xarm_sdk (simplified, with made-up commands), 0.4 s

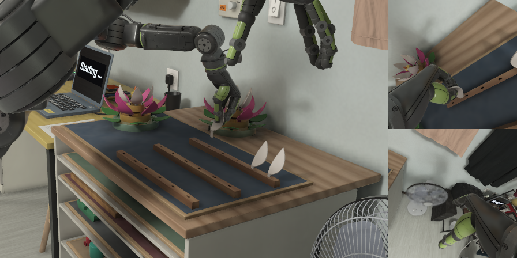R 422 -380 386, 0 -1 -100, 100 0 0, 96, tips 15 -12 123, 21 106 124, 4 106 125, -13 107 122, -28 104 102. L 512 308 100, -29 -15 -95, -84 -43 32, 0, tips 15 -40 124, 23 -52 125, 7 -52 125, -10 -41 57, -21 -41 52. Base. Camera 199 -1031 493, 17 94 -29, 99 -17 4
right.set_servo_cartesian([421.8, -379.9, 386.3, 179.9, 0.3, 90.0])
right.set_gripper_position(850)
right.move_thumb(15.0, -12.0, 123.1)
right.move_index(21.1, 105.7, 124.2)
right.move_middle(4.0, 106.3, 125.3)
right.move_ring(-12.5, 106.7, 121.6)
right.move_little(-28.2, 104.4, 102.2)
left.set_servo_cartesian([512.3, 307.8, 100.4, 161.2, -0.2, -63.1])
left.set_gripper_position(0)
left.move_thumb(15.1, -40.0, 123.6)
left.move_index(23.2, -52.3, 124.7)
left.move_middle(6.9, -51.6, 124.8)
left.move_ring(-10.1, -41.3, 56.6)
left.move_little(-21.4, -40.6, 51.7)
base.move(0.0, 0.0, 0.0)

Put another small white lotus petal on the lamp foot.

right.set_servo_cartesian([421.6, -379.4, 386.3, 179.8, 0.4, 90.0])
left.set_servo_cartesian([464.8, 412.1, 121.5, 162.1, 0.0, -61.1])
left.move_thumb(15.9, -48.9, 120.7)
left.move_index(22.5, -48.8, 123.6)
left.move_middle(6.2, -46.7, 122.2)
left.move_ring(-10.2, -42.4, 55.9)
left.move_little(-21.0, -40.7, 51.6)
base.move(0.0, -0.2, 0.0)
